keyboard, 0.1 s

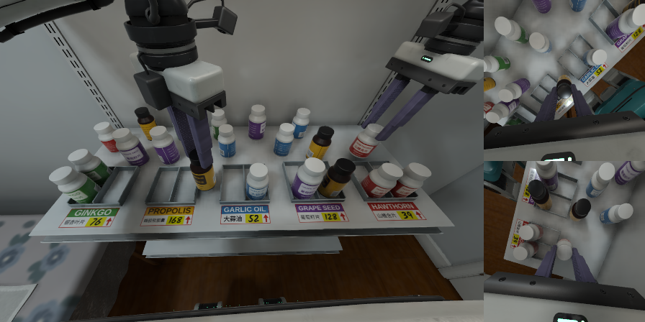R 331 244 324, -12 99 -3, -19 0 98, 38. L -85 228 220, 0 100 0, 78 0 -63, 34. Base. Head -3 48. Camera 350, 0 74 67, 100 0 0

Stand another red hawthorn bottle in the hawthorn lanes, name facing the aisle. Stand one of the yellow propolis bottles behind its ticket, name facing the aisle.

R> x10 L> x10
